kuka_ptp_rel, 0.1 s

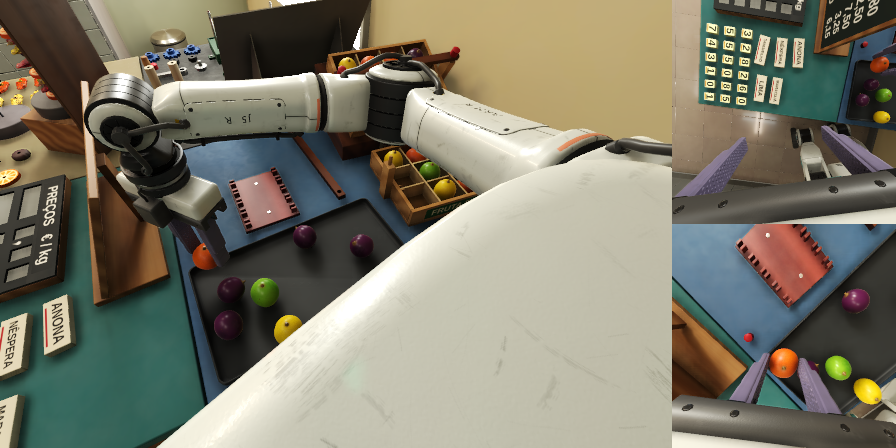R joints 75 22 -78 89 -104 96 131, 484 -80 74, 0 0 -100, -92 -40 0, 50. L joints 129 58 -104 117 117 -98 59, 364 249 279, 0 0 -100, 0 -100 0, 128. Torso joints 353. Base. Head -42 52. Camera 126 -50 515, 46 -41 -79, -67 -74 0

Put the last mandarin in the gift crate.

R: PTP_REL {A1 0.61, A2 3.06, A3 0.94, A4 1.62, A5 1.09, A6 0.93, A7 -1.46}
R: GRIP(48.4)
L: PTP_REL {A1 -0.01, A2 0.08, A3 -0.01, A4 0.01, A5 -0.02, A6 -0.01, A7 -0.06}
